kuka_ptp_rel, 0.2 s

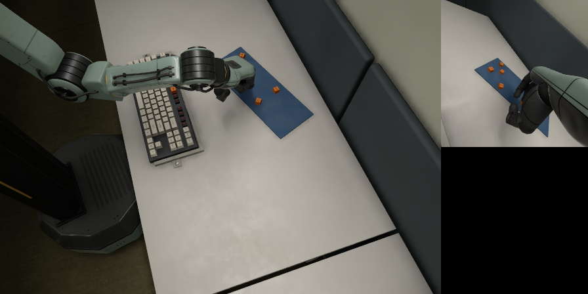R joints 38 26 87 30 -91 -51, 614 -272 860, -1 0 -100, 94 34 -1, 6, tips 22 38 129, 24 75 131, 8 53 89, -13 48 79. Torso joints 632. Camera 370 -762 1620, 16 41 -90, 89 -46 -5

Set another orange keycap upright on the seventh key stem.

PTP_REL {A1 0.50, A2 6.11, A3 -11.07, A4 2.15, A5 1.00, A6 -7.77}
GRIP(6.2)
